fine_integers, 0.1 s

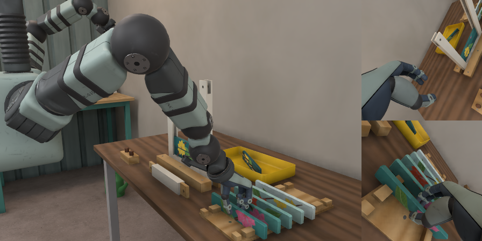R 481 -346 40, 0 0 -100, 100 0 0, 19, tips 12 23 104, 20 55 105, 5 55 105, -8 34 55. L 446 269 386, -1 0 -100, -94 34 1, 30, tips 13 -18 104, 20 -61 105, 5 -61 105, -8 -34 55. Base. Camera 20 -910 422, 47 86 -21, 87 -49 -3
48072,-34574,3986,22166,22192,-5,1869,1232,2349,10445,1970,5481,10524,524,5474,10534,-850,3387,5541,44591,26922,38566,18054,-25625,-165,3013,1255,-1793,10447,1980,-6057,10498,525,-6073,10497,-815,-3368,5548,0,0,0

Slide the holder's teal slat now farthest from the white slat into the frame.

48124,-34576,3959,22168,22192,-6,1444,1232,2699,10445,1970,5181,10524,524,5124,10534,-850,3373,5488,44602,26921,38562,18050,-25618,-155,3020,1279,-1733,10410,1978,-6063,10496,521,-6079,10493,-813,-3368,5558,-1,0,3
